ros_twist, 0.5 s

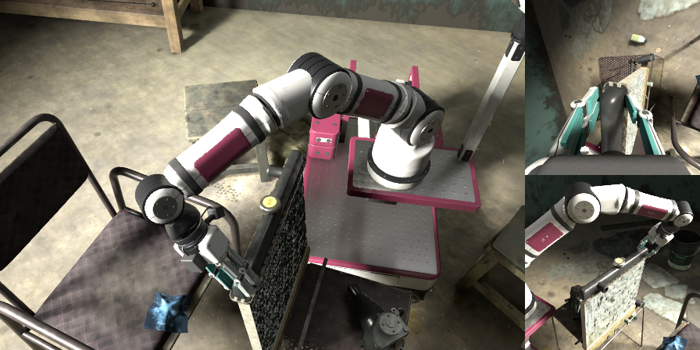R 838 -345 883, 10 51 -85, -15 -84 -52, 45. Camera 1231 -218 1696, -63 -12 -77, -17 98 -1

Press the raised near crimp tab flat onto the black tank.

twist: {linear: {x: 0.002, y: 0.000, z: -0.001}, angular: {x: 0.00, y: -0.01, z: 0.00}}
gripper: {position: 0.039}
